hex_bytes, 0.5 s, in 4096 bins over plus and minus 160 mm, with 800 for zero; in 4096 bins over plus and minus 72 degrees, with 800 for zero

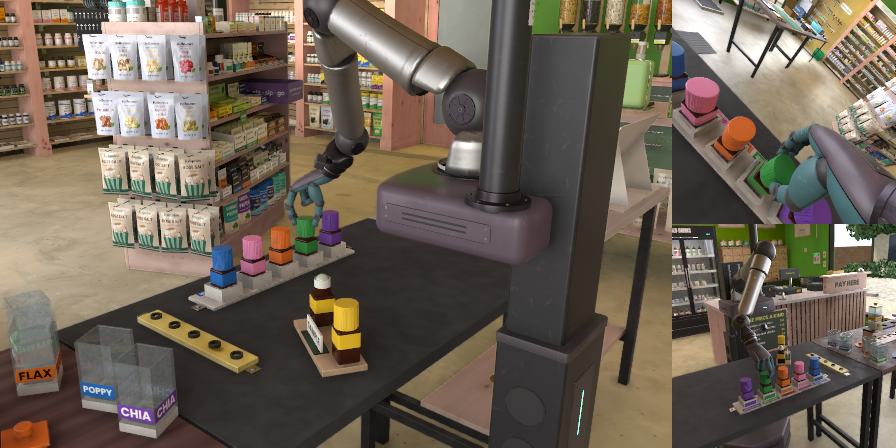R -72 466 1494, -1 100 0, -89 0 45, 35, tips 15 22 124, 24 71 125, 6 72 125, -10 43 56, -22 42 51. Base. Camera 582, 0 30 95, 100 0 0

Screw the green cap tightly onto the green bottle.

7F880B8058017FCE51CAC8138037FF800800800800800800800800800800800800800800800
